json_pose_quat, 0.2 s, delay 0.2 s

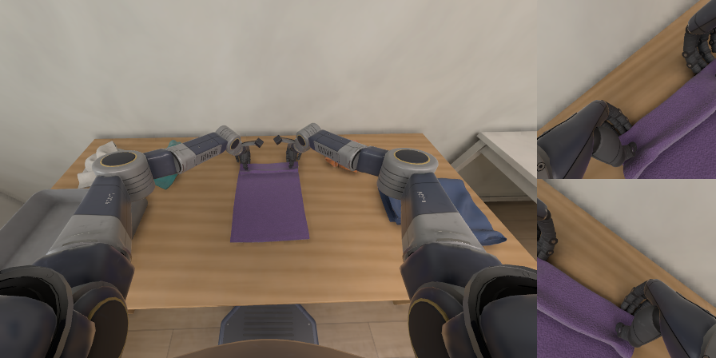R 682 -100 819, -15 9 -98, 99 6 -15, 24, tips 15 27 124, 21 66 125, 4 67 125, -12 64 122, -28 66 109. L 668 99 818, -15 -8 -99, -99 6 15, 22, tips 15 -30 124, 21 -66 125, 4 -67 125, -13 -64 122, -28 -66 109. Base. Head 0 52. Camera 110 0 1426, 62 0 -79, 0 -100 0
{"right": {"position": [0.682, -0.100, 0.819], "rotation": [0.084, -0.685, -0.723, 0.021], "gripper": 0.024, "thumb": [0.015, 0.027, 0.124], "index": [0.021, 0.066, 0.125], "middle": [0.004, 0.067, 0.125], "ring": [-0.012, 0.064, 0.122], "little": [-0.028, 0.066, 0.109]}, "left": {"position": [0.668, 0.099, 0.818], "rotation": [0.083, 0.684, -0.725, -0.024], "gripper": 0.022, "thumb": [0.015, -0.030, 0.124], "index": [0.021, -0.066, 0.125], "middle": [0.004, -0.067, 0.125], "ring": [-0.013, -0.064, 0.122], "little": [-0.028, -0.066, 0.109]}, "base": [0.000, 0.000, 0.000], "head": [-0.002, 0.902]}

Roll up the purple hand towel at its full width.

{"right": {"position": [0.685, -0.100, 0.818], "rotation": [0.090, -0.685, -0.722, 0.032], "gripper": 0.000, "thumb": [0.016, 0.046, 0.119], "index": [0.021, 0.057, 0.123], "middle": [0.004, 0.062, 0.124], "ring": [-0.012, 0.060, 0.122], "little": [-0.028, 0.062, 0.109]}, "left": {"position": [0.671, 0.098, 0.818], "rotation": [0.092, 0.683, -0.724, -0.033], "gripper": 0.000, "thumb": [0.016, -0.046, 0.119], "index": [0.021, -0.058, 0.123], "middle": [0.004, -0.062, 0.124], "ring": [-0.013, -0.061, 0.122], "little": [-0.028, -0.063, 0.109]}, "head": [0.000, 0.902]}
